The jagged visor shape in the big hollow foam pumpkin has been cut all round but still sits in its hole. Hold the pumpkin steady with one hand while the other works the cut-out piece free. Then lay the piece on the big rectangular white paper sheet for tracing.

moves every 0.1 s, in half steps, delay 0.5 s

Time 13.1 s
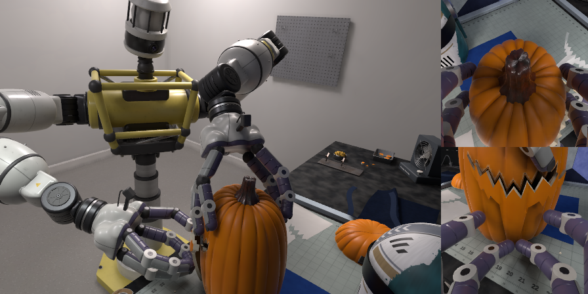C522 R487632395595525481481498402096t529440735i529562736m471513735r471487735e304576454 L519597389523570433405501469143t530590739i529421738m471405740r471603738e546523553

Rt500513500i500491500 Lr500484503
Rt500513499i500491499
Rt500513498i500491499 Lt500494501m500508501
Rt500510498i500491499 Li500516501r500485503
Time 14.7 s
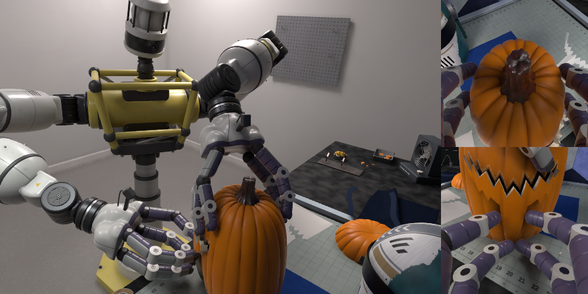C522 R487632395595525481481498402039t530465733i529530734m471513735r471487735e304575453 L519597389523570433405501469141t530589739i529423738m471406740r471601739e546523553

R465494507t501512494 Lr500487502
Rt502505496
Lt500494501
R503502499
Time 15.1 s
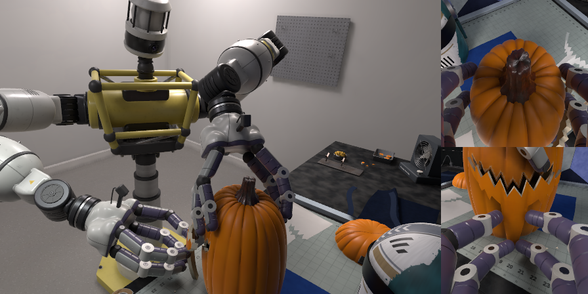C522 R482631396595525481481497402036t529469737i529531735m471513735r471487735e298575455 L519597389523570433405501469141t530589739i529423738m471406740r471601739e546523553

R496498502498498499500 Lt500498501i500512500m500505501r500490502
R471484513486488496500 Li500504500m500502500r500497501
R448470524472478492500 Lt500501500i500499500m500499500r500501500
R446464535460472492500 Lt500503499i500496500m500496500r500503500
